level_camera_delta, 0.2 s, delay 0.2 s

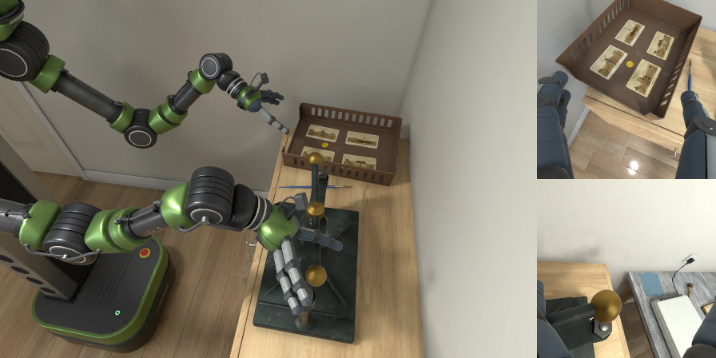R 68 556 248, 71 34 -62, -40 -54 -74, 126, tips 0 -100 129, 12 102 129, -12 102 129. L 0 696 831, 76 64 9, 12 -1 -99, 126, tips 0 75 146, 12 -74 147, -12 -75 147. Camera 848, -4 77 64, 100 5 0

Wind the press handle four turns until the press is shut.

R408510552498499502500t500494495i500500500m500500500 L500500500500500500499t500500500i500500500m500500500
